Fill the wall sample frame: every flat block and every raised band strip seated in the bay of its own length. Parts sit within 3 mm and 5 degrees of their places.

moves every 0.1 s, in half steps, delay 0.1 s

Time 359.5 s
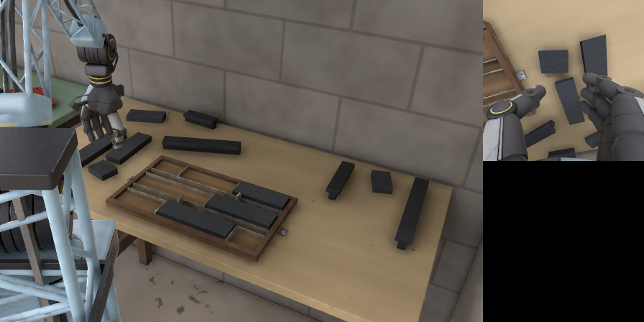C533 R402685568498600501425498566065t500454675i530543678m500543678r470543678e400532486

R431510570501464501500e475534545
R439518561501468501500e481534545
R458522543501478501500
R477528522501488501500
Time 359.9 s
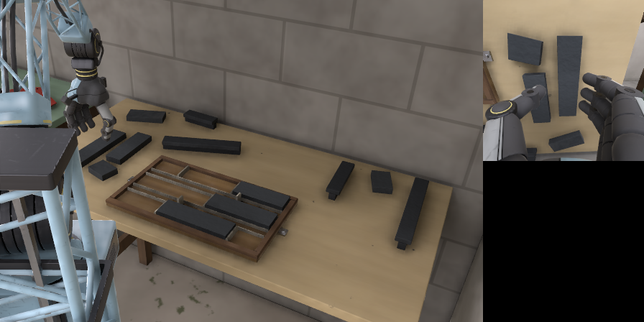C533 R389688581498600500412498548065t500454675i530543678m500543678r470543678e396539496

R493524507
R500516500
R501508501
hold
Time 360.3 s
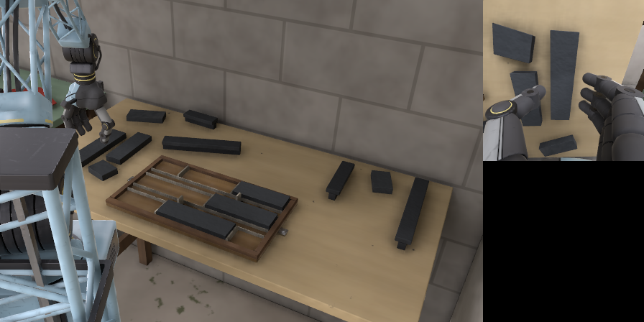C533 R388691582497600501411497546065t500454675i530543678m500543678r470543678e396541498

hold
hold
R504510501
R507524504
R507536504
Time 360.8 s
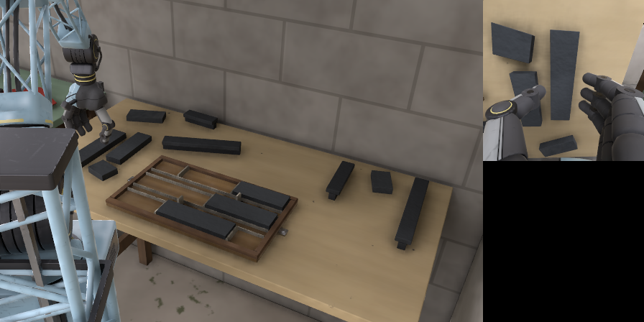C533 R389693582497600501411497546065t500454675i530543678m500543678r470543678e396542499

R501538501
R500532500
R500524500
R500516500
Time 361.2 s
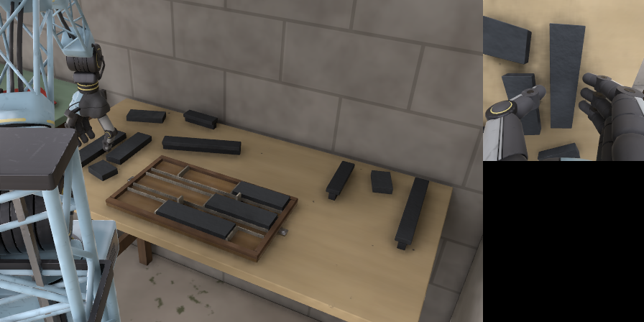C533 R390700582497600501411497546065t500454675i530543678m500543678r470543678e396545503

R500508500
R500502500
hold
hold
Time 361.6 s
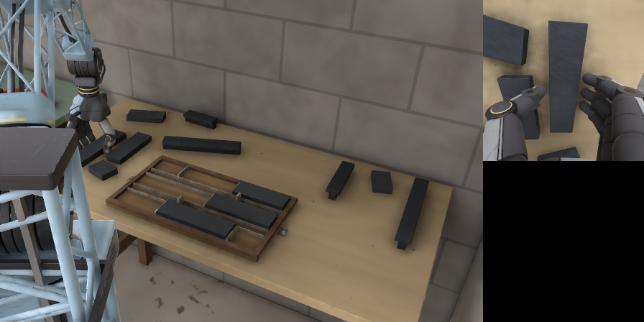C533 R390701582497600501411497546065t500454675i530543678m500543678r470543678e396546504

hold
Rt500501500i500499500m500498500r500498500
Rt500505500i500495500m500495500r500495500
hold
Ri500495500m500495500r500495500
Rt500504500i500496500m500495500r500495500
Rt500504500i500495500m500495500r500495500
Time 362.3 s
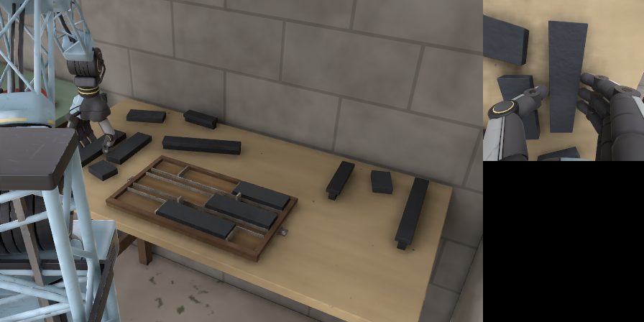C533 R390701582497600501411497546055t500459675i530538678m500538678r470537678e396546504

Rt500504500i500501500m500501500r500501500
Rt500500501i500501500m500499500r500499500
Rt500509498i500496499m500495499r500495499
Rt500518495i500490498m500490498r500490498
Rt500524493i500487498m500487497r500487497
hold
Rt500524493i500487497m500486497r500487497
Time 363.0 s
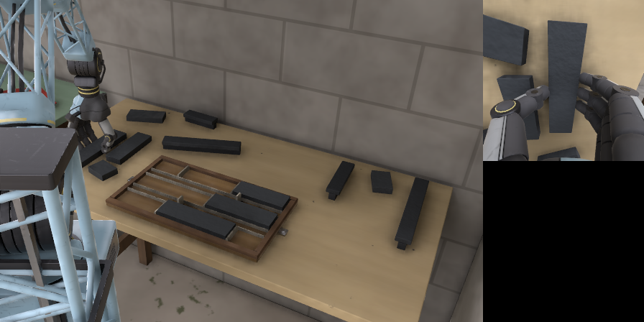C533 R390702582497600501411497546049t500462675i530535677m500535678r470535678e396546504

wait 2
R500482500
R501462499
R511436491500506500500
R523424480500514500500
R540434468500526500500
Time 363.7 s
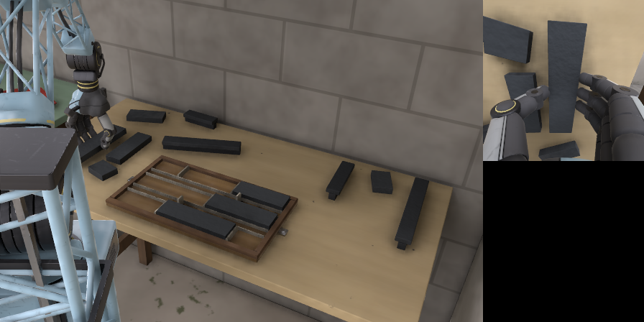C533 R391693581497600501413497549049t500462675i530535678m500535678r470535678e397540497

R552456458500534500500
R559480453499538499500
R557492452499540499500
R557498452500540500500
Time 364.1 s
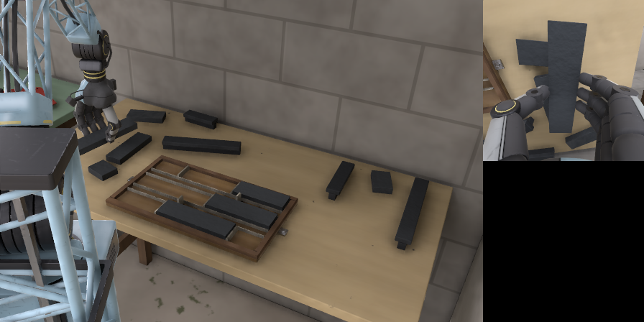C533 R401685573498600502426497568049t500462675i530535678m500535678r470535678e399534489

R559498453500538500500
R560498452500538500500
R560498452500538500500e505486477
R558498450500538500500
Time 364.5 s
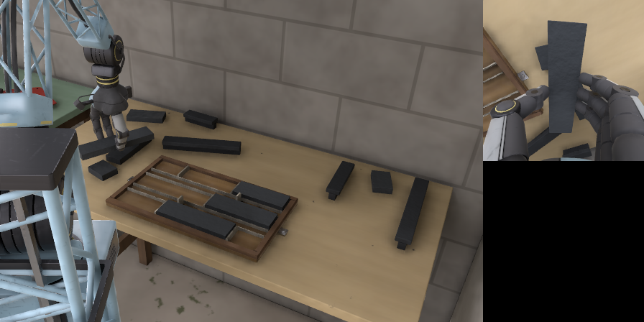C533 R413685564498600503448496585049t500462675i530535678m500535678r470535678e402530483

R559498453499538499500
R559498453499540499500
R559498453499540501500
R558498450500538500500
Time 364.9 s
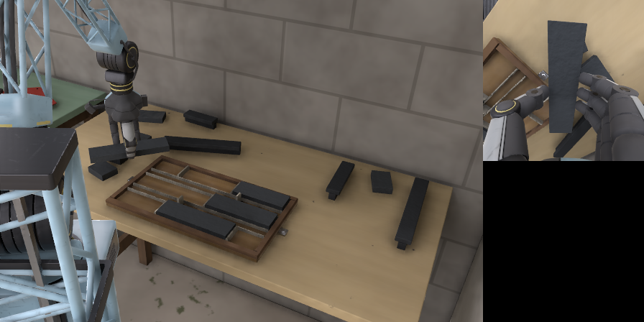C533 R425685554499600503473497596049t500462675i530535678m500535678r470535678e404528479

R560498452499538499500
R557498452499538499500
R557498452500538500500
R560498452500538500500
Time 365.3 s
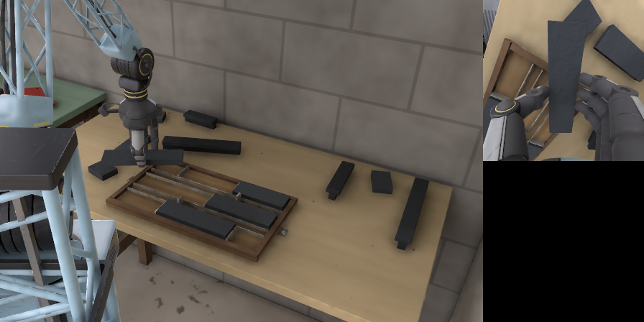C533 R437685544500600503500497600049t500462675i530535678m500535678r470535678e407525475

R559498453500538500500
R556500453499538499500
R556500453499538499500
R552504458500534500500
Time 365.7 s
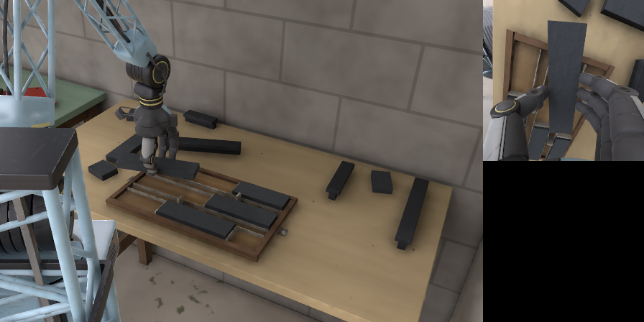C533 R448686535501600503527497596049t500462675i530535678m500535678r470535678e409524473

R546508464500530500500
R530516476499520499500
R515520487499510499500
R504518496
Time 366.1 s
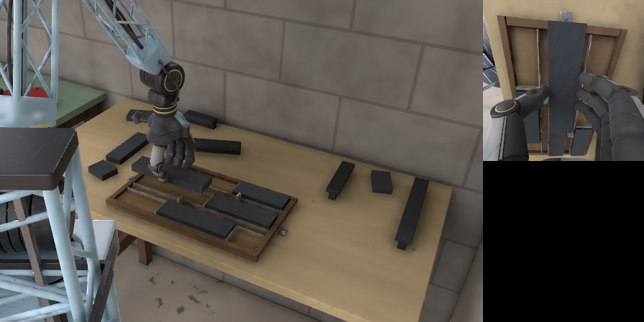C533 R456688528502600503544497590049t500462675i530535678m500535678r470535678e412525474

R501510499
hold
R500500500
hold
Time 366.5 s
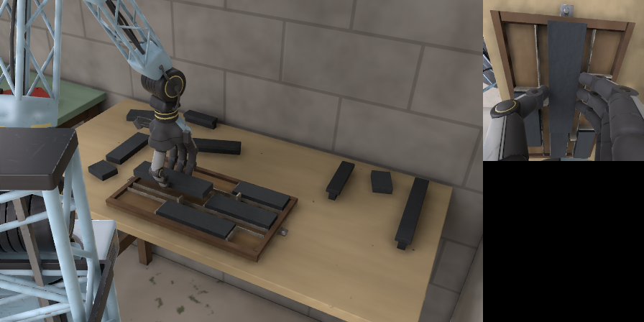C533 R457690528502600503544497590049t500462675i530535678m500535678r470535678e412526476

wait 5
R499504501
R497510500
R497518500
R499524499
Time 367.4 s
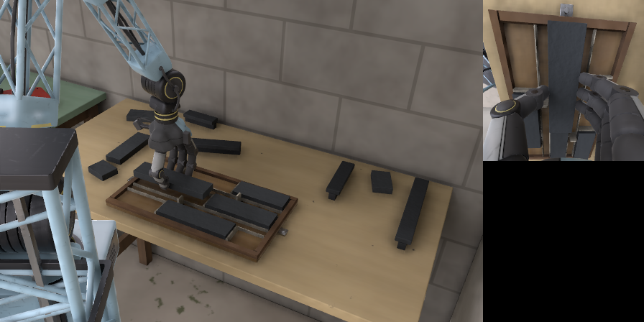C533 R456692528502600503544497590049t500462675i530535678m500535678r470535678e413527477

R500524500
R500520500
R500512500
R500508500
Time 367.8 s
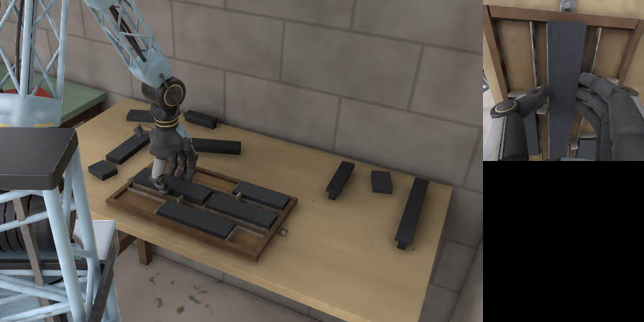C533 R456697528502600503544497590049t500462675i530535678m500535678r470535678e414529481

hold
hold
hold
R499500499t500512497i500494499m500493499r500493499
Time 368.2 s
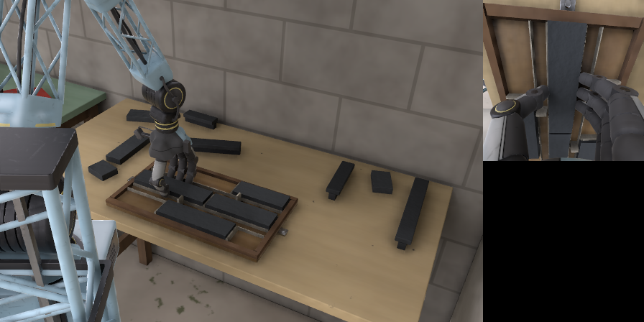C533 R456698528502600503544497590049t500462675i530535678m500535678r470535678e415529482

Rt500501500i500499500m500499500r500499500
Rt500499500i500501500m500501500r500501500
hold
Rt500500499i500501500m500501500r500501500
Rt500499500i500501500m500501500r500501500
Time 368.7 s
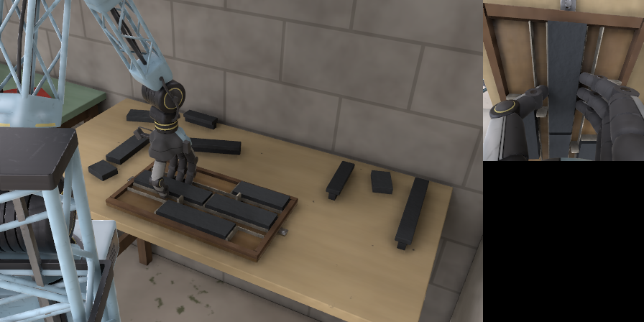C533 R456698528502600503544497590054t500460675i530537678m500537678r470537678e415529482

Rt500496500i500505500m500505500r500505500
Rt500491500i500508500m500509500r500509500
Rt500488500i500511500m500511500r500511500
Rt500491500r500509500
Rm500505500r500505500
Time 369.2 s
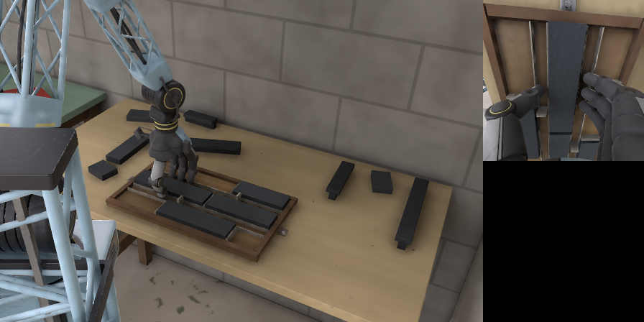C533 R456698528502600503544497590072t500452675i530547678m500547678r470547678e415529482

Rt500495501
Rt500495501
Rt500494501
Rt500494501
Rt500493500
R498500496
R498498496t500492500
R498488496e490496493
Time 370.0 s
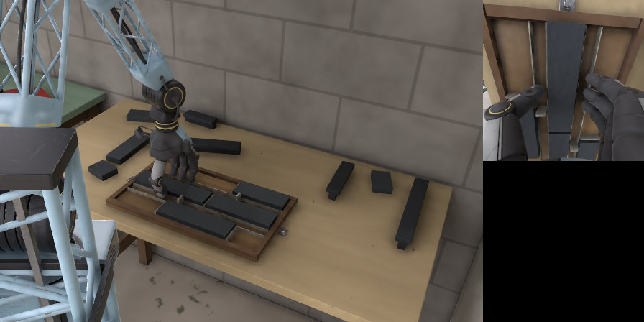C533 R456698528502600503544497590075t500451676i530549678m500549678r470549678e415529481

R500474497t500491500e484490482
R493458505499506501500
R487444518500514500500t500501500
R477446531500524500500t500504500
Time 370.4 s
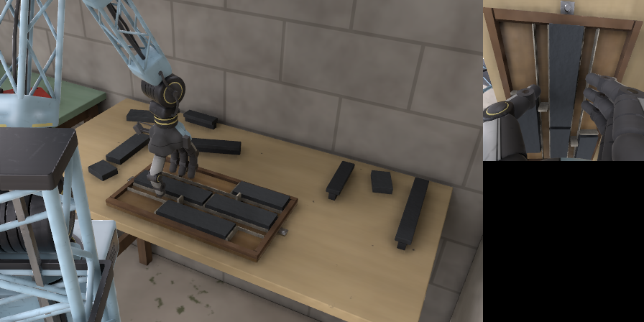C533 R456691529502600503547497588082t500443676i530549678m500549678r470549678e410526476

R469462540500532500500
R467482548499536501500t500503500
R464496551499538501500
R463500550500538500500
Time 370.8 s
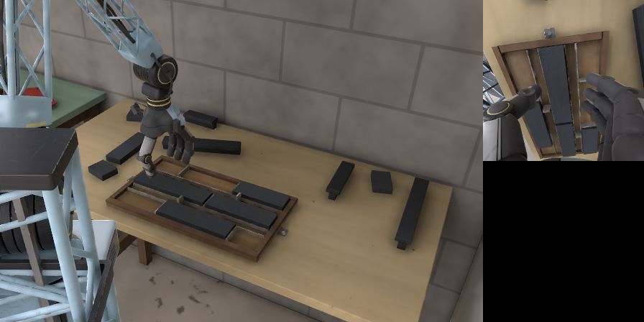C533 R450684537502600502565497576079t500447676i530549678m500549678r470549678e402527477

R463500550500538500500
R464498548501538501500
R466500550501538501500
R464502548500538500500
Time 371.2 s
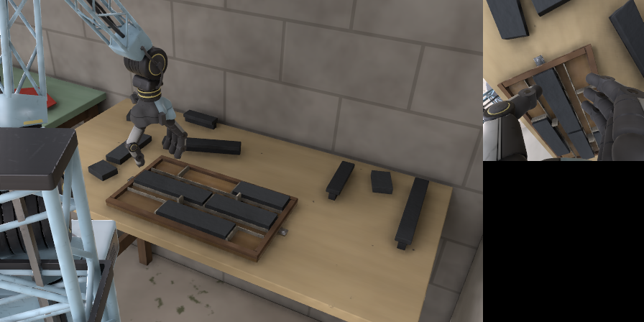C533 R442684547503600502583497555078t500448676i530549678m500549678r470549678e394530482

R463502550500538500500
R464500548500538500500
R466498550501538501500
R466500550501538501500e455528526
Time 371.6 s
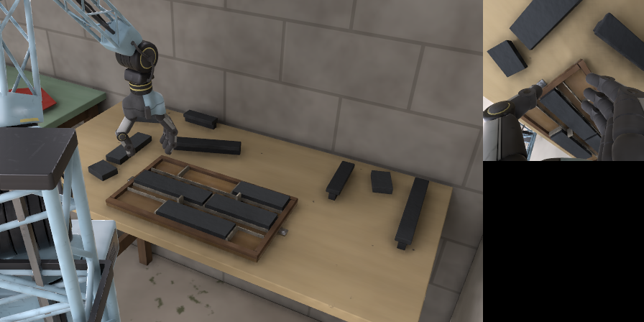C533 R435685557503600500595497531078t500448676i530549678m500549678r470549678e386535488

R466502550501538501500
R464500548500538500500
R464500548500538500500
R463500550500538500500
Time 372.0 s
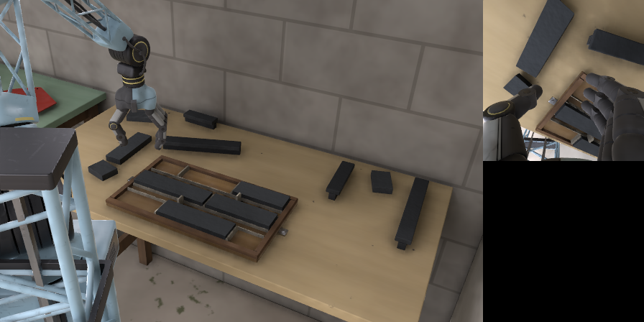C533 R428685567503600500600497504078t500448676i530549678m500549678r470549678e376542493

R463500550501538501500
R466502550501538501500
R467504548501538501500
R467510545500536500500e484528523
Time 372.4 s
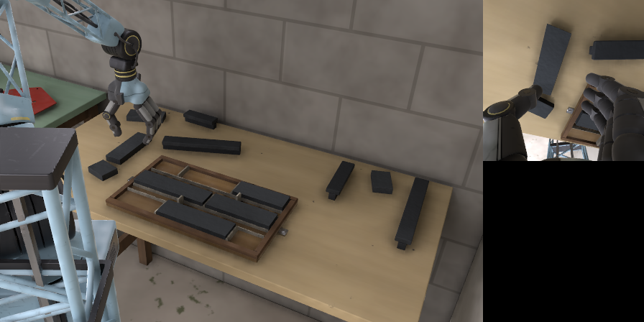C533 R421685577503600499597497477078t500448676i530549678m500549678r470549678e369549498

R471518541500532500500e495524523
R480526531501524501500e495524523
R490532517501512501500e494522519
R495526506
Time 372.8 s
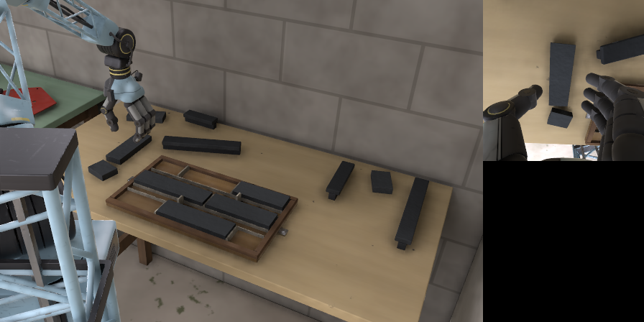C533 R416689585503600498590497458078t500448676i530549678m500549678r470549678e368554503

R500516500
R501508499
hold
R500502500
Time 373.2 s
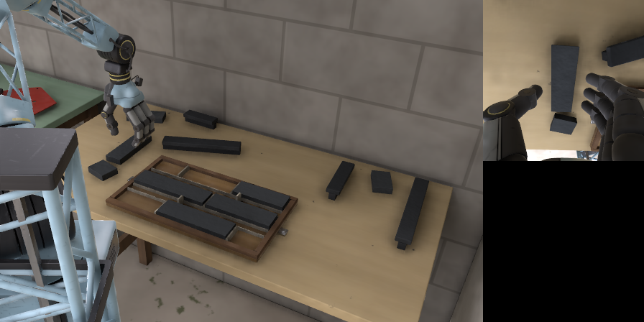C533 R415692585502600499590497457078t500448676i530549678m500549678r470549678e368555504

R500500500
hold
hold
R500510500t500504500i500496500m500496500r500496500
R500520503t500505500i500495500m500495500r500495500
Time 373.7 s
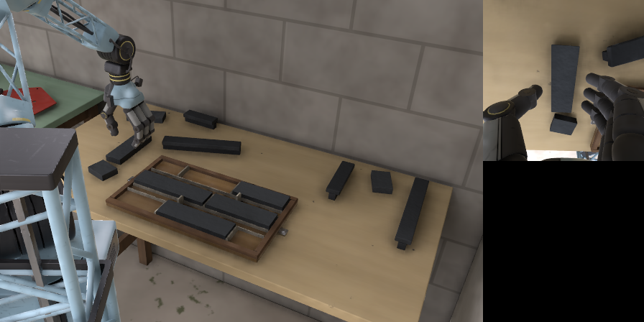C533 R415692585502600499590497457078t500448676i530549678m500549678r470549678e368555504

R500532503t500505500i500495500m500495500r500495500
R501534501t500505500i500495500m500495500r500495500
R500530500t500505500i500495500m500495500r500495500
R500522500t500505500i500495500m500495500r500495500
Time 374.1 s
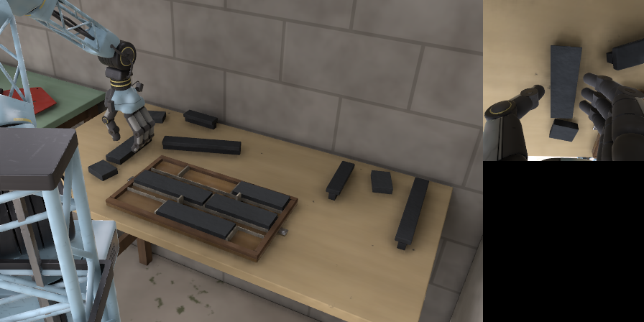C533 R415699585502600499590497457067t500453676i530543678m500543678r470543678e368558507

R500512500t500505500i500495500m500495500r500495500
R500508500t500505500i500495500m500495500r500495500
Rt500505500i500495500m500495500r500495500
Rt500505500i500500501m500495500r500495500
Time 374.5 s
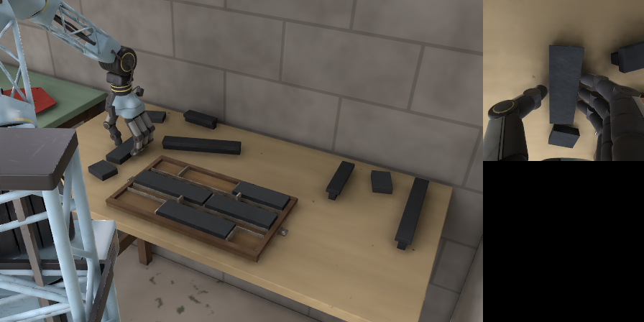C533 R415701585502600499590497457056t500459676i530538678m500538678r470537678e368559508

Rt500505500i500501500m500495500r500495500
Rt500504499i500498499m500498499r500498499
Rt500514496i500492498m500494498r500494498
Rt500522493i500488497m500489497r500489497
Rt500524493i500487498m500487497r500487497
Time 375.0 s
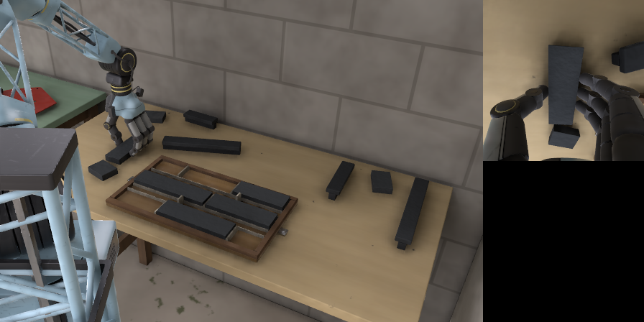C533 R415701585502600499590497458050t500462676i530536678m500535678r470535678e368559508

R501488499t500524493m500486497r500487497
R501472499
R505448494500498500500i500487497
R515428489500490500500
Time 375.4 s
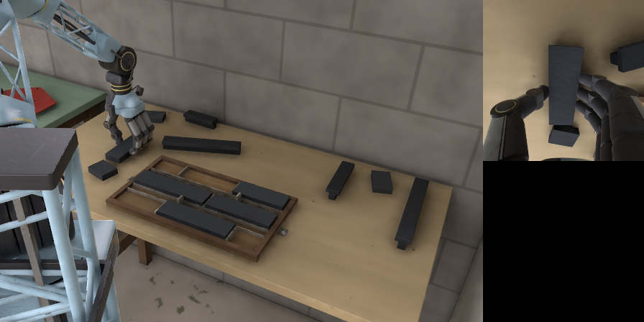C533 R415698585502600499591497458049t500462675i530535678m500535678r470535678e368557506

R530428479500480500500
R547446469500470500500
R555472463500464500500
R558488460500462500500
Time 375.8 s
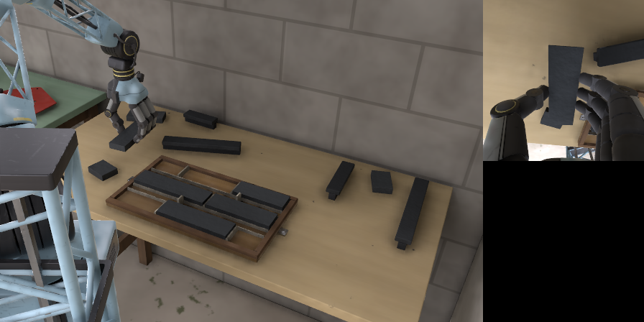C533 R422686580503600500596497472049t500462675i530535678m500535678r470535678e375547499

R558494460500462500500
R558496460500462500500
R558498460499460499500
R558498460499460499500
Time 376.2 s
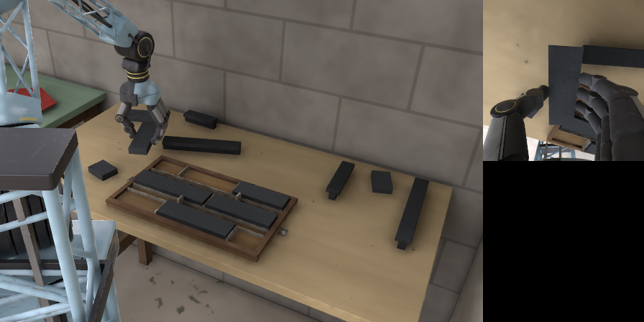C533 R433685573502600500600498499049t500462675i530535678m500535678r470535678e386542496

R558498460500462500500e543480488
R559498459500462500500
R559498459500462500500
R558498460500462500500
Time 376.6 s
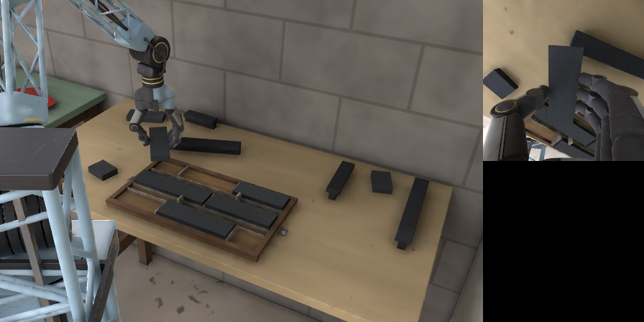C533 R445685564502600501596498527049t500462675i530535678m500535678r470535678e395538494

R559498459500462500500
R558498460499462499500
R558498460499462499500
R558498460500462500500
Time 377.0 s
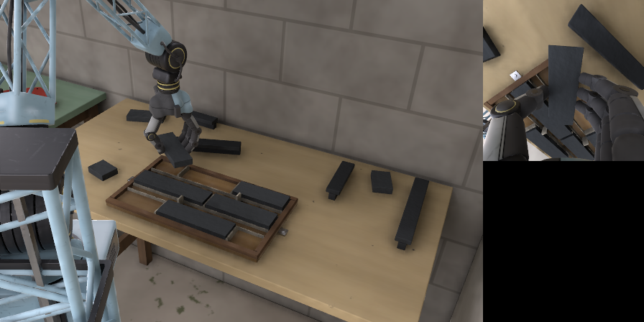C533 R457685556502600501585498552049t500462675i530535678m500535678r470535678e405534490

R558498460500462500500
R558498460500462500500
R558500460499460499500
R559500459500462500500
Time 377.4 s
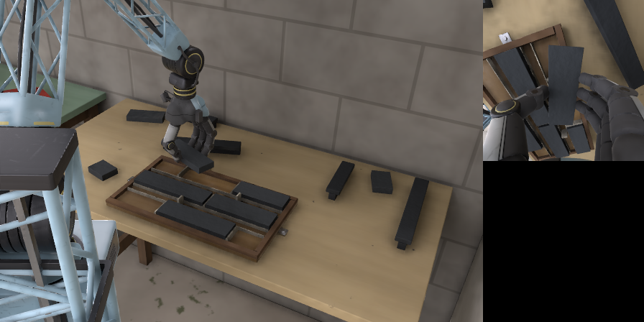C533 R468685549501600502568498573049t500462675i530535678m500535678r470535678e415532487

R553502462500464500500
R549506466500468500500
R536512476499476499500
R522520485499486499500
